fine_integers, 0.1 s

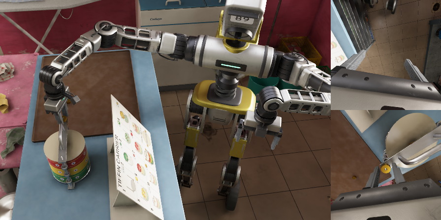R 423 -579 209, 1 0 -100, 100 5 1, 35. L 379 137 265, 0 0 -100, 0 100 0, 110. Base. Camera 1173 2 1189, -67 -16 -73, -26 96 3
42309,-57910,20950,21615,22766,98,3470,37889,13722,26524,-27,31408,-15,11000,0,0,0

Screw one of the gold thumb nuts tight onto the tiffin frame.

42335,-57916,20959,15819,27132,111,3470,37895,13712,26523,-26,31406,-13,11000,-3,-6,0
